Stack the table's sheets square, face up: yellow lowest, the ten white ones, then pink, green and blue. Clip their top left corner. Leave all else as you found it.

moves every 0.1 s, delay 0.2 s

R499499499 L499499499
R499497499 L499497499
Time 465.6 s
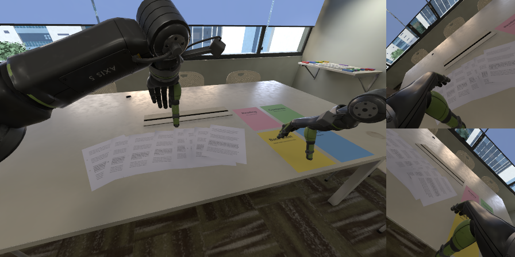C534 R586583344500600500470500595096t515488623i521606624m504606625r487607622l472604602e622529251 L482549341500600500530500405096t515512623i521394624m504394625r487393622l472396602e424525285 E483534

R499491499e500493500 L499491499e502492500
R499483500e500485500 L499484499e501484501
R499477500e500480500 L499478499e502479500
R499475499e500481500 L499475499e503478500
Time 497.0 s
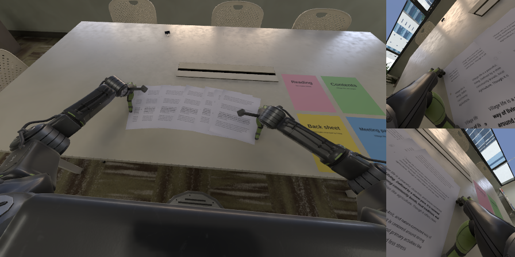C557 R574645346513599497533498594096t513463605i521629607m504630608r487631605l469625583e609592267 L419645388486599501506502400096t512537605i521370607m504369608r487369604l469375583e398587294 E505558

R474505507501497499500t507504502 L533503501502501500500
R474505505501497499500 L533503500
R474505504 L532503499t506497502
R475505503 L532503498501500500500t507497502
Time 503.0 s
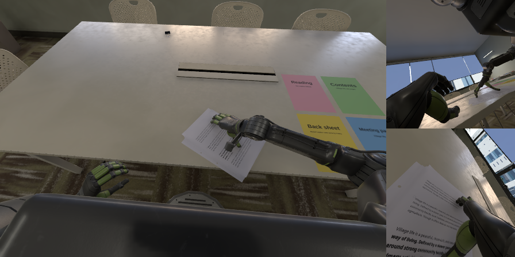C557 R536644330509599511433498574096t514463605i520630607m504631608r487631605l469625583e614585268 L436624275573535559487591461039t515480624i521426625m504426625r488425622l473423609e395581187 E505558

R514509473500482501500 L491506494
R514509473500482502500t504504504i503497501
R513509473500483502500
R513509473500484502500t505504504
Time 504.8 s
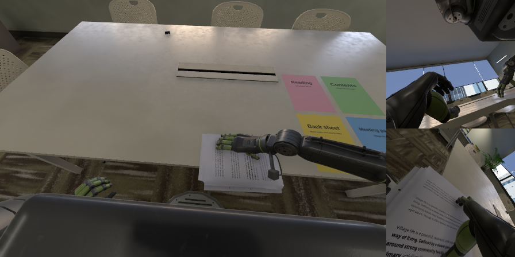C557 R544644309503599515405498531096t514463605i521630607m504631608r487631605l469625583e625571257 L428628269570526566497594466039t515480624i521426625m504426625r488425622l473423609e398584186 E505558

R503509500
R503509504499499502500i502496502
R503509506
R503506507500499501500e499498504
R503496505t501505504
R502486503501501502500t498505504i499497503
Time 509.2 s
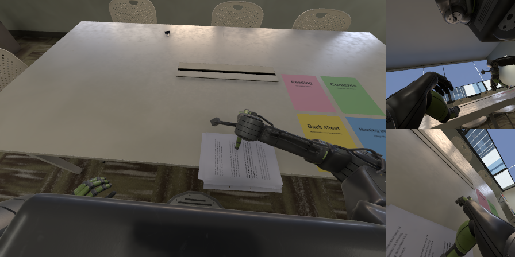C557 R548633328514599499531497595096t515464606i521629607m504631608r487631605l469625583e606591274 L428628269570526566498594466039t515480624i521426625m504426625r488425622l473423609e399584185 E505558

B501466500
B502459500
B502452499
B502447499
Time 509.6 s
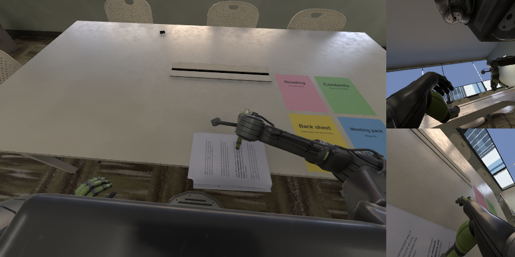C557 R549633328514599499531497595096t515464606i521629607m504631608r487631605l469625583e606591274 L428628269570526566497594466039t515480624i521426625m504426625r488425622l473423609e399583185 E505558

B502442500
B502439500
B502435499
B503433499
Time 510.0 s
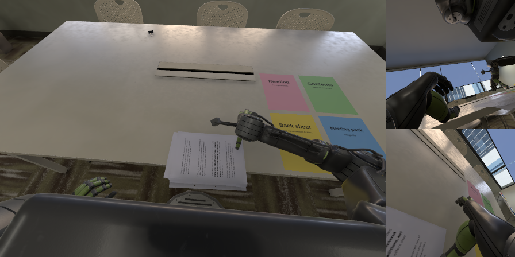C557 R548633328513599499531497595096t515464606i521629607m504631608r487631605l469625583e605591274 L428628269570526566497594466039t515480624i521426625m504426625r488425622l473423609e399583185 E505558

B503433500
B503435500
B502436500
B502439500
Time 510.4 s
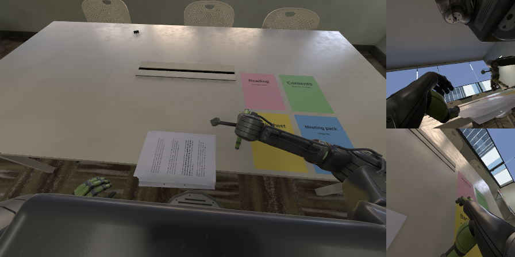C557 R548633328513599499531497595096t515464606i521629607m504631608r487631605l469625583e604591274 L427628269570526566497594466039t515480624i521426625m504426625r488425622l473423609e398584185 E505558

B502443499
B502448499
B502454500
B502460500
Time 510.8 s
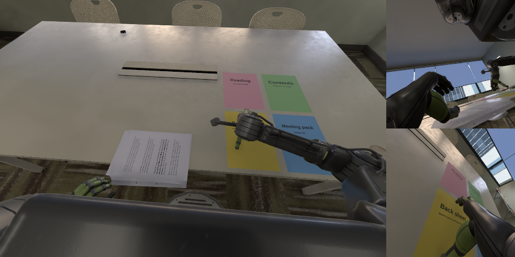C557 R548633328513599499531497595096t515464606i521629607m504631608r487631605l469625583e604591275 L427628269570526566497594466039t515480624i521426625m504426625r488425622l473423609e397584186 E505558

B501468500
B501477500
B501485500
B500493500
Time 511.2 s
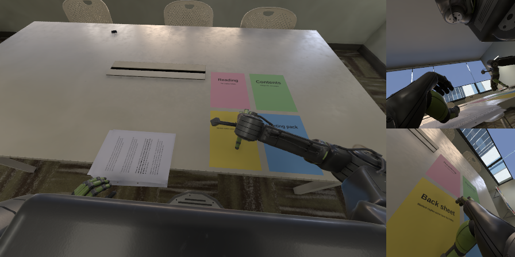C557 R547633328513599499531497595096t515464606i521629607m504631608r487631605l469625583e603591275 L427628269570526566497594466039t515480624i521426625m504426625r488425622l473423609e397584186 E505558

hold
hold
hold
hold
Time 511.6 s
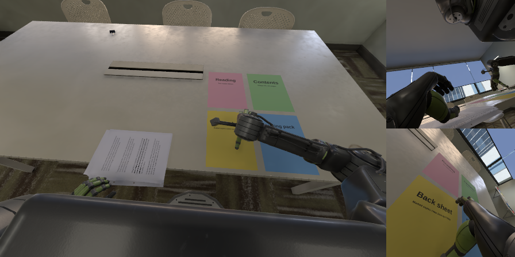C557 R548633328513599499531497595096t515464606i521629607m504631608r487631605l469625583e605591274 L428628269570526566497594466039t515480624i521426625m504426625r488425622l473423609e398584186 E505558

hold
R500510501 L517515498503494502500
R499519501 L532531495506488503500
R499524500500500499500 L538533495508486503500
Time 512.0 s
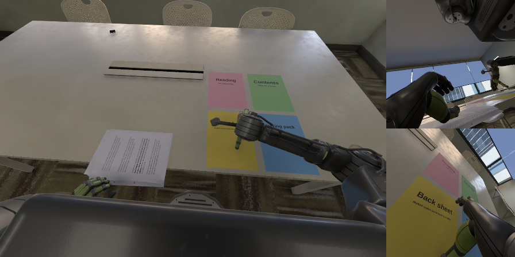C557 R548634328513599499531497595096t515464606i521629607m504631608r487631605l469625583e605592274 L430631269568525569497595468039t515480624i521426625m504426625r488425622l473423609e402586184 E505558

R500525500 L538527496508486504500
R500519501 L532516501505489503500
R499512500500499501500 L526507506503494502500e518510501
R495507497499492500500 L519503512501498501500e502507505
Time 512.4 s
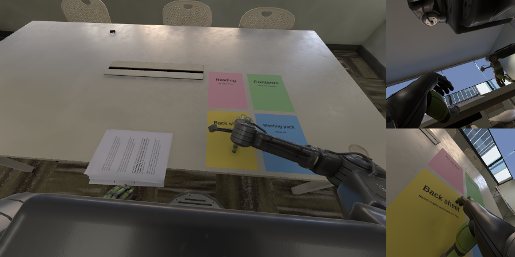C557 R547644329514599499531497595096t515463606i521629607m504631608r487631605l469625583e602596272 L445642268551519584499598478039t515480624i521426625m504426625r488425622l473423609e420598183 E505558

R490506493500485499500 L514501518e499508507
R487505491501483499500t502501501 L511500521e501509508
R488505491502482500500 L510500522e502510509
R488505491502482500500 L509500522e501510509
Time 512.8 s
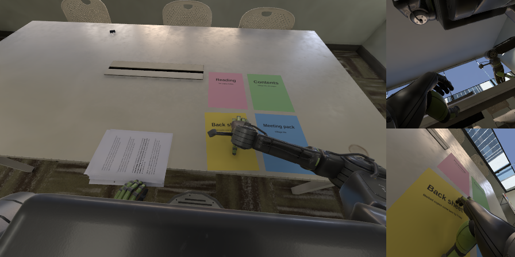C557 R543645327514599499514499599096t513463605i521630607m504631608r487631605l469625583e604594272 L452643275549519585498598479039t515480624i521426625m504426625r488425622l473423609e422602186 E505558

R487505490501482500500t503501502 L509499523e498510511
R487505491501482500500 L508499524e497510512
R487505491502482500500t504501502 L506500522
R488505491502482500500 L503500514
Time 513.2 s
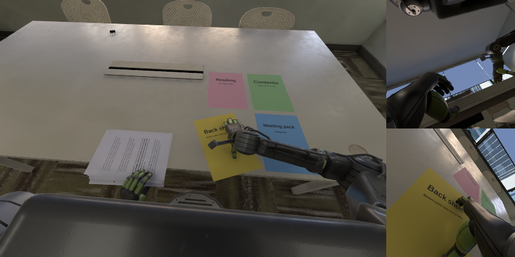C557 R538645323513599503487499599096t513463605i520630607m504631608r487631605l469625583e607592271 L456643284549519585498598479039t515480624i521426625m504426625r488425622l473423609e422606190 E505558

R489505491502482500500t505501502
R490505490502482501500t505502502e508493496
R491505490501482501500t506502502i501500500
R493505491501482501500
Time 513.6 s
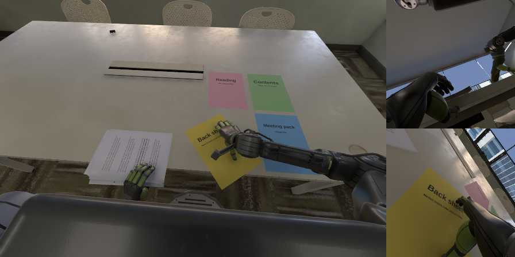C557 R532644320512599507460499592096t514463606i521630607m504631608r487631605l469625583e609589271 L457643288549519585498598479039t515480624i521426625m504426625r488425622l473423609e422608192 E505558

R495505491502483501500
R496505490502483501500t504502503
R497505491501482501500i501499501
R497505491501482502500t502503503
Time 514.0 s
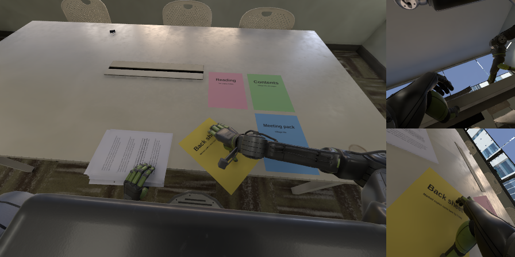C557 R529644316510599510437499578096t517463605i521630607m504631608r487631605l469625583e612585270 L457643288549519585498598479039t515480624i521426625m504426625r488425622l473423609e422608192 E505558

R498506491501482502500
R499506491501482502500t499503503
R499506492501482502500
R498506492501483502500t498503503e504488502
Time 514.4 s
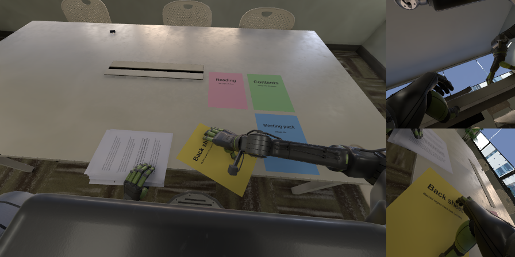C557 R527644312507599512419499558096t519463606i521630607m504631608r487631605l469625583e615580271 L457643288549519585498598479039t515480624i521426625m504426625r488425622l473423609e422608192 E505558

R499506492501482502500t497504503
R498506491501481502500t496504503
R499506492501483502500
R500505495501489502500t497504504
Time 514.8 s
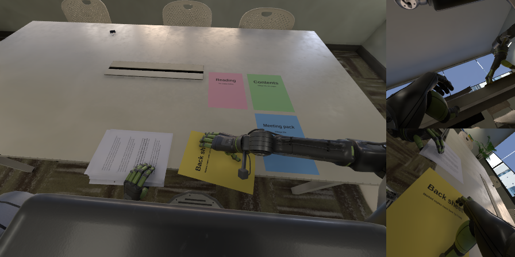C557 R525644308503599513406499535096t517463605i521630607m504631608r487631605l469625583e615574274 L457644288549519585498598479039t515480624i521426625m504426625r488425622l473423609e422608192 E505558

hold
R501505501
hold
hold
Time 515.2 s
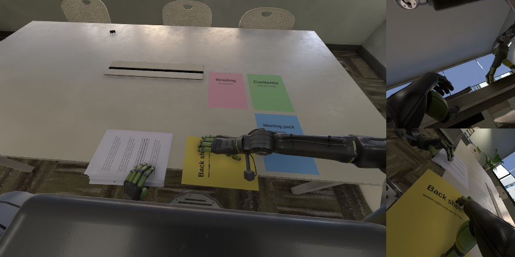C557 R524644307502599514403498526096t515463605i521630607m504631608r487631605l469625583e615572275 L457644288549519585498598479039t515480624i521426625m504426625r488425622l473423609e422608192 E505558

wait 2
L499500501
hold
Rt498505504 L500500501
Ri501498501
hold
Lt504486500i500507501
Rt499505504 Lt503485501i501512498
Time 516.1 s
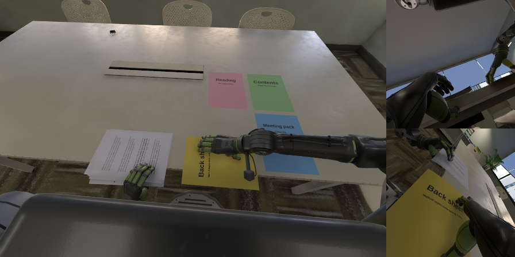C557 R524644307502599514403498526096t514463605i521630607m504631608r487631605l469625583e615572275 L457644288549519585498598479039t515480624i521426625m504426625r488425622l473423609e422608192 E505558

Lt503484500i501514497
Rt500505504 Lt501489499i500514496
Ri500499502 Li499511497
Li499510497
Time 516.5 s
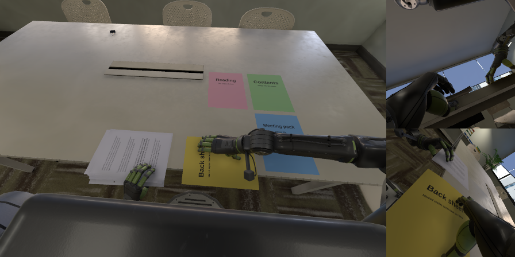C557 R524645307502599514403498526096t514463605i521630607m504631608r487631605l469625583e615572275 L457644288549519585498598479016t519464625i522440623m504426625r488425622l473423609e422608192 E505558

Li499510497
Li499510496
Rt501505504 Li499509496
Ri501498501 Li499508496
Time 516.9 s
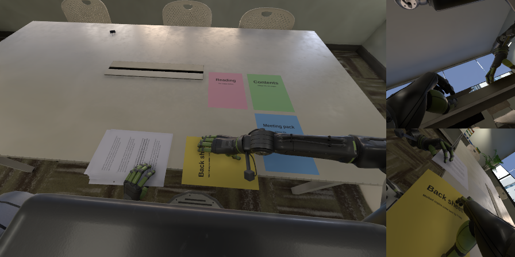C557 R524644307501599514403498526096t514463605i521630607m504631608r487631605l469625583e615572275 L457644288549519585498598479011t518463625i521448622m504426625r488425622l473423609e422608192 E505558

Lt501495499
hold
Rt501505505
hold
R502499501t502505505 L500499501
R501488501i500498501 L500497501
R500481501499502502500t501504503i500499500 L500496501
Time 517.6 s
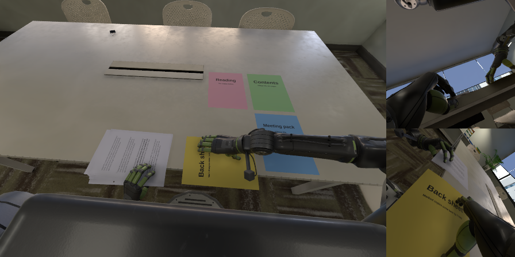C557 R524644307502599514403498526096t514463606i521630607m504631608r487631605l469625583e615572275 L457644288549519585498598479011t518465625i521450621m504426625r488425622l473423609e422608192 E505558

R500482500499507503500t500499499i500501499 L500496500
R501488501499508503500t499497497i500502499 L500496500
Rt499496497
R500499500
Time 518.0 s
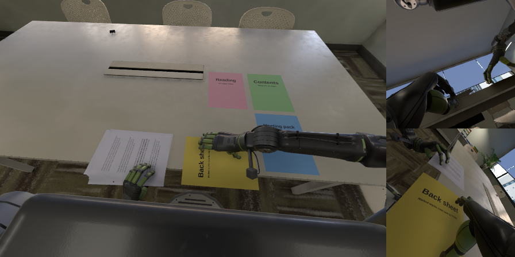C557 R524638307500599513405496532096t516467609i522629608m504631608r487631605l469625583e617570272 L457642287549519585498598479012t518465625i521450621m504426625r488425622l473423609e421607191 E505558

Rt500499499
hold
hold
hold
R498499500
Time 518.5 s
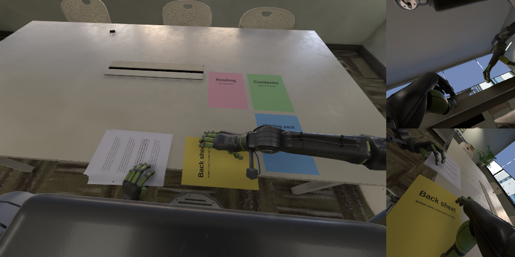C557 R524637307499599513406495534096t515464606i522630607m504631608r487631605l469625583e618570272 L457642287549519585498598479012t518465625i521450621m504426625r488425622l473423609e421607191 E505558

hold
hold
hold
R502498500499508502500t500507507i499488510m500488510r500487510l503490511 L499498501
R504496500497515504500t500512510 L499497501
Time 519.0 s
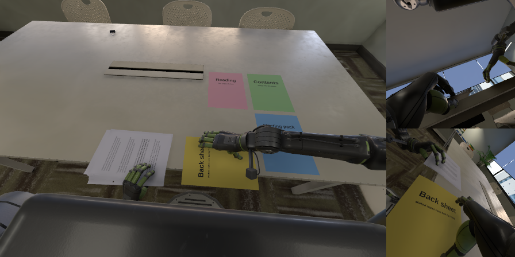C557 R524637307499599513406495534096t515464606i522630607m504631608r487631605l469625583e617570272 L457642287549519585498598479012t518465625i521450621m504426625r488425622l473423609e421607191 E505558

R507496500497517504500i500486510m500487510r500487509l502489511 L500496500
R508496500497517504500t500508505i500486509m500487508r500488508l500488509 L500494500499500500500
R510496500497517505500t500505503i500488507m500488507r500489507l500490508 L497483503495501501500
R511497500497517505500t500504502m500494503r500496503l500496503 L494472506492502501500
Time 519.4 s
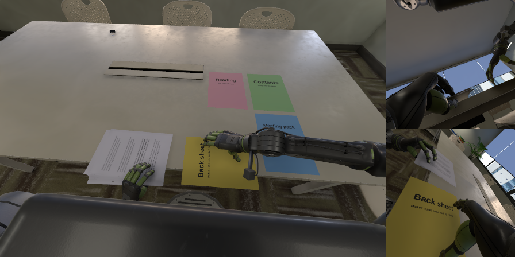C557 R526636306496599509415492553096t515475616i521616619m504617620r487616616l472613596e620573266 L457640288549519585498598479012t518465625i521450621m504426625r488425622l473423609e421606190 E505558

R513497500497518504500t500504502m500496501r500496502l500498502 L492467507491503501500
R514497499497517504500t500506503m500498501r500498501 L491467508491503501500
R516498499497517504500t500505503m500501500 L491468510493502500500
R518499499497517504500t500504501i500495502m500498501 L490470512496502500500
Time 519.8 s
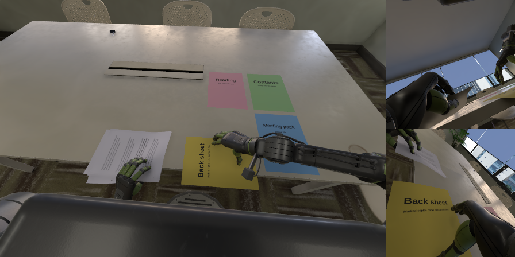C557 R531634306491599506433490574096t515481619i521606624m504607624r487608621l472605602e623574258 L454629290552530580496594468012t518465626i521450621m504426625r488425622l473423609e411596185 E505558

R520499499497517505500t500499500i501500500m500499500 L489470512497503500500
R521498498497517505500t500504501i500499500 L488470512497503500500
R522498498497517504500t500513503i500496501m500497500 L486472510497502498500
R524499498497517504500t500503501i500502499m500501500 L484475508497502494500
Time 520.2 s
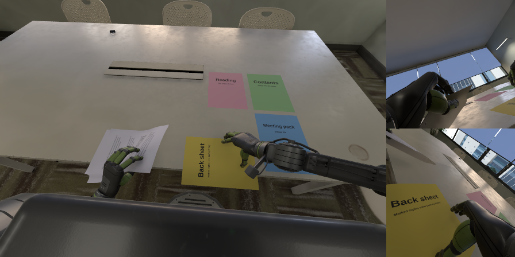C557 R540634305485599505456489589096t515485621i521604625m504606625r488607622l472605602e626572249 L450616295555536575493592461012t518466626i521450621m504426625r488425622l473423609e402589186 E505558

R526500498497517504500t500498500 L480479506498501489500
R527500497497516504500i500504499 L477482505499500485500
R529499497497517504500t500498500 L474484504499499483500
R527500498497516504500 L474487504499500484500
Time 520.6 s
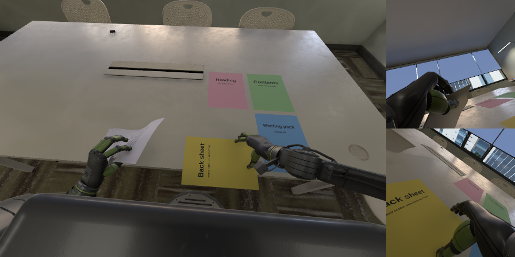C557 R550633304480598505481492598096t515489623i521605624m504606625r488607622l472605602e630566240 L442605297561532572503590457012t519466626i521450621m504426625r488425622l473423609e396584188 E505558

R517500499498510503500 L483493503500500490500
L494497502
hold
hold
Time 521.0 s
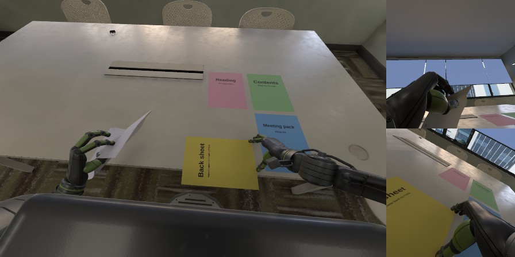C557 R560633303476597506500494600096t515488623i521606624m504607625r488607622l472605602e631561235 L434600299566521572520588456012t519466626i521450621m504426625r488425622l473423609e395584189 E505558

hold
hold
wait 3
R500508502499499500500
R499515502
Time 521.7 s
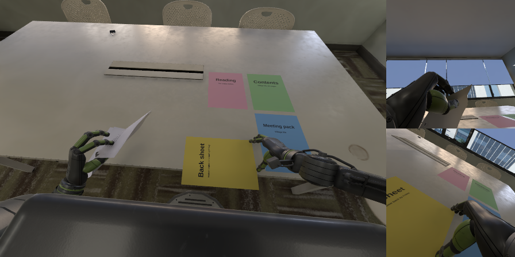C557 R559633303476597505500494600096t515488623i521606624m504607625r488607622l472605602e631561235 L434600299566521572520588456012t519466626i521450621m504426625r488425622l473423609e395584188 E505558

R499514502500499500500
R500511501
R500509501
R498508501
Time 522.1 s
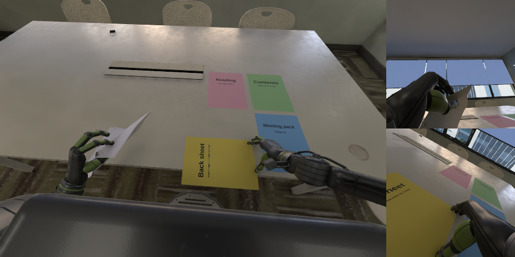C557 R559639303476597505498495600096t515488623i521606624m504607625r488607622l472605602e630564237 L434600299566521572520588456012t519466626i521450621m504426625r488425622l473423609e395584188 E505558

R491506501e498508508
R482505501e495515514
R472505502t502503501m500498501e491524519
R466505502i500499500m500499500r500496500l500498501e488530521
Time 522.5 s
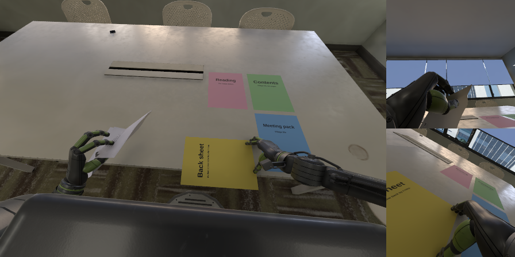C557 R556640304476597505498495600096t513485622i521606624m504608624r488607622l472605602e629567240 L434600299566521572520588457012t519466626i521450621m504426625r488425622l473423609e395584189 E505558

R462505502t502508503i500497501m500498501r500495500l500496502e484533525
R458505502t502513504i500495502m501497501
R457505503t502515504i500495501m501495501r500496500
R457506503500501500500t503510503i500497501m500496501r500497500l500499501
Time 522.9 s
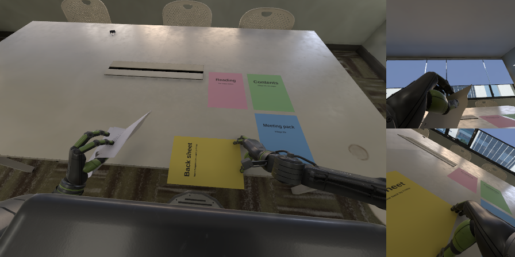C557 R540640305476597505498495600096t512486622i521603625m504608625r487603621l472601604e623580251 L434600299566521572520588457012t519466626i521450621m504426625r488425622l473423609e395584189 E505558

R457506503t504506502i500502499
R457506502t504507502i500502499m500496500r500496500l501497502e465532525
R458506502t504505502m501497501e464528523
R458507503e461527521
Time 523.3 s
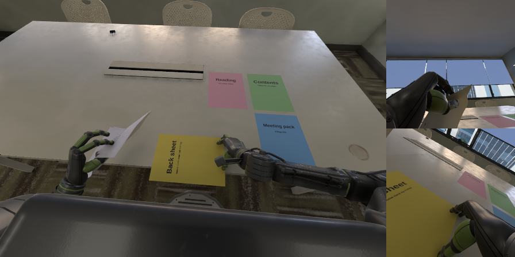C557 R522640306477597504499495600096t511489623i521597627m503605625r487600621l472600605e610594263 L434600299566521572520588456012t519466626i521450621m504426625r488425622l473423609e395584189 E505558

R458507502r500498500l500499501e459525518
R457506502t504505502e458522517
R458506502t504504501i500505498m500498500e458520515
R458507502e458517513
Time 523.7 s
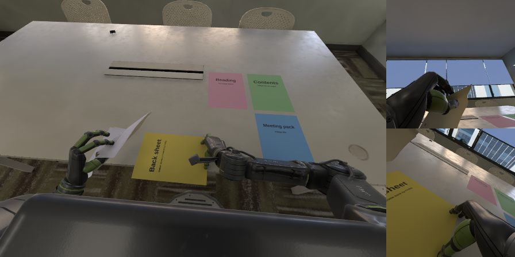C557 R504640307476597505499495600096t511489623i521595627m504605625r487597621l473596606e593604273 L434600299566521572520588457012t519466626i521450621m504426625r488425622l473423609e395584189 E505558

R458506502e458513510
R458506502e458511508
R459506503t503505502e459509507
R460506503e460507506
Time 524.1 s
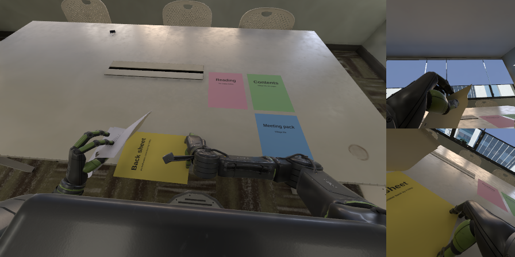C557 R487640309476597504499495600096t512488622i521596627m504604625r487597621l473596607e574609279 L434600299566521572520588457012t519466626i521450621m504426625r488425622l473423609e395584188 E505558

R462506502e462504504
R464506502m500498501e465502502
R471506502e472502501
R478506502e479501500
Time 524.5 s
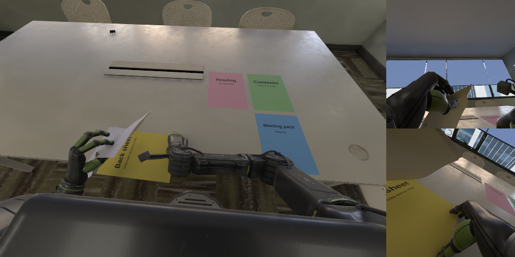C557 R470640310477597504499495600096t512488623i521596627m504604625r487597621l473596607e557611282 L434600299566521572520588456012t519466626i521450621m504426625r488425622l473423609e395584188 E505558

R488506501
hold
hold
hold
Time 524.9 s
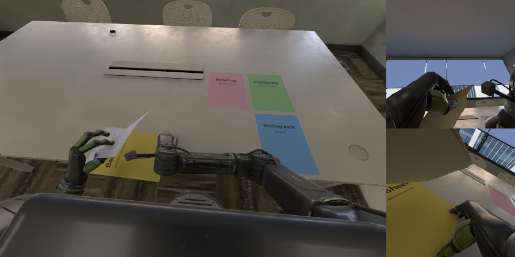C557 R464639310476597504499495600096t512488623i521596627m503604625r487597621l473596607e551610282 L434600299566521572520588457012t519466626i521450621m504426625r488425622l473423609e395584188 E505558

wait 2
R501502500t503502501i500507497m501501499r500503500l499504498
R501497500t503491496i500518492m501508496r500515495l499512494
R502492501t503480488i501528485m500519489r500526489l497524483
R504489501501499501500t502477484i501528482m500521487r500527486l497525480 L504500500500500501500
R514488504501494500500t497485488 L515505499500500508500
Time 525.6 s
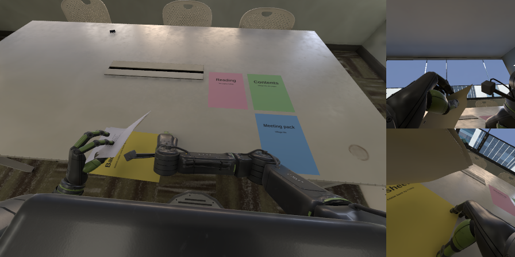C557 R464639310476597504499496600096t515483621i520606624m504609622r487607618l472603603e552610282 L434600298566521572520588456012t519466626i521450621m504426625r488425622l473423609e396584188 E505558

R524488507500489500500t500494494i500508492m500509493r500509493 L526511498501500515500
R528488509500487500500t500498497l500503496 L528515498501500517500
R528488510500486500500t501499499m500503498e539484509 L526517497501500517500
R527488509499486500500e540482508 L522521495502499513500
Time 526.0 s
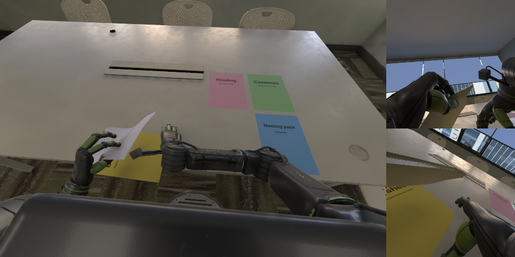C557 R471634312476597502488495599096t514464607i521629607m504629609r487630605l469624585e563607285 L441604298562529573507590457012t519466626i521450621m504426625r488425622l473423609e398585187 E505558

R527488509499486500500e539482504 L518524493503498507500
R528488509500486500500e539481502 L515527489503498503500
R525489508500486500500 L513528487503497500500
R511493505502485498500 L511530489504497499500
